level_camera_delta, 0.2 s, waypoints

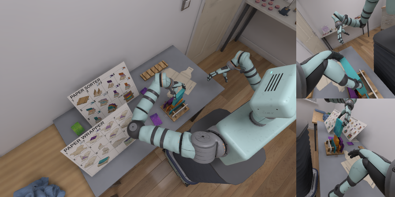R 479 914 599, -4 92 -40, -99 0 12, 81, tips 12 -22 97, 18 100 97, 4 101 99. L 197 864 473, 26 92 -29, -74 -1 -67, 79, tips 21 5 104, 17 -87 103, 3 -86 105. Base. Camera 1107, 1 89 45, 100 -1 0

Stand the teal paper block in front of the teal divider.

R500500500t500500500i500500500m500500500 L525502486499505499485t497471499i500523502m501521499 B500500500
